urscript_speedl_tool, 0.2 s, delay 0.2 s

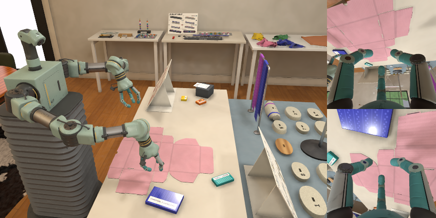R -55 843 958, 27 96 7, -70 14 70, 48, tips 0 -32 147, 28 16 146, -28 16 146. L -188 685 1318, 38 92 -15, -11 20 97, 47, tips 0 32 147, 27 -16 146, -27 -16 147. Base. Camera 942, -1 48 87, 100 2 0

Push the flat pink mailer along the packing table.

speedl(in_tool([0.000, 0.000, 0.000, 0.00, 0.00, 0.00]), a=5) # right
rq_move(168) # right
set_thumb([0.000, 0.000, 0.000]) # right
set_index([0.000, 0.000, 0.000]) # right
set_middle([0.000, 0.000, 0.000]) # right
speedl(in_tool([-0.102, 0.061, 0.171, 0.00, 0.00, 0.00]), a=5) # left
rq_move(169) # left
set_thumb([0.000, 0.000, 0.000]) # left
set_index([0.000, 0.000, 0.000]) # left
set_middle([0.000, 0.000, 0.000]) # left
set_base([0.000, 0.000, 0.00])
